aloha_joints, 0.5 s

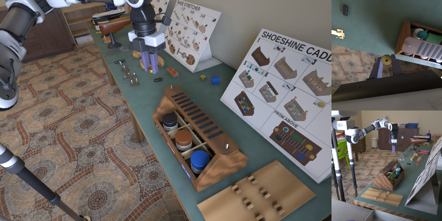R joints -56 109 83 116 70 87 -76, 662 -35 205, 0 0 -100, 26 -97 0, 25. Torso joints 592. Base. Camera 369 -539 514, 41 63 -66, 79 -61 -9
[-0.983, 1.902, 1.455, 2.033, 1.225, 1.526, -1.323, 0.22, 0.592, 0.000, 0.000, 0.000]

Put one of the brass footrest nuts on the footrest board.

[-0.771, 1.896, 1.484, 1.911, 1.237, 1.546, -1.709, 0.00, 0.591, 0.000, 0.000, 0.000]
